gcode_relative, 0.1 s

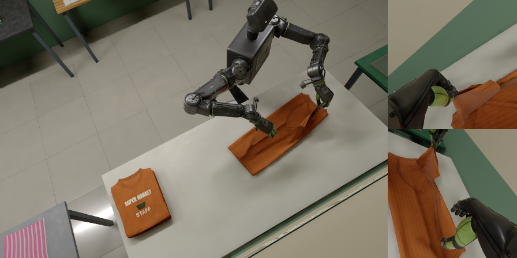R 307 -359 197, -2 -1 -100, 97 25 -2, 70, tips 15 4 125, 21 90 125, 4 89 126, -12 90 121, -28 91 108. L 511 -67 215, 11 -6 -99, -92 38 -13, 0, tips 12 -43 125, 21 -49 125, 3 -51 125, -12 -47 122, -28 -49 109. Base. Camera 423 -1014 1479, -33 32 -89, 83 54 -12

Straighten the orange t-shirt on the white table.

T1 G91 G1 X0.0 Y0.0 Z0.0 A0.0 B0.0 C0.0 S69.9
T2 G91 G1 X9.5 Y-3.8 Z3.6 A-0.2 B-0.4 C0.0 S0.0
